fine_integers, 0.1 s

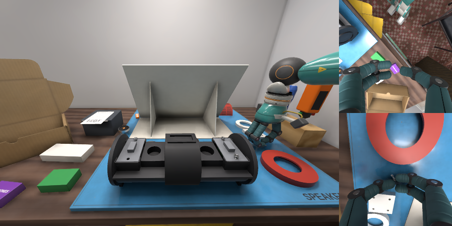R 470 -378 821, -1 0 -100, -5 100 0, 0, tips 0 -10 129, 12 8 130, -12 6 130. L 336 252 998, 1 -1 -100, -63 77 -1, 15, tips 0 17 129, 12 -15 131, -12 -15 131. Base. Head -9 23. Camera 200 -15 1074, 91 -15 -39, -16 -99 0
47001,-37791,82115,858,-31299,-74,0,0,-978,12869,1151,840,13041,-1152,622,12952,33567,25184,99781,-10534,29523,-148,1488,0,1673,12924,1151,-1539,13065,-1151,-1512,13073,0,0,0,-1636,3985

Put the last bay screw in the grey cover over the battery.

47001,-37791,82215,851,-31294,-77,0,0,-777,12834,1151,655,12960,-1151,602,12947,33598,25183,99771,-10536,29522,-146,1497,0,1678,12915,1151,-1549,13058,-1151,-1522,13066,-3,2,-2,-1636,3982
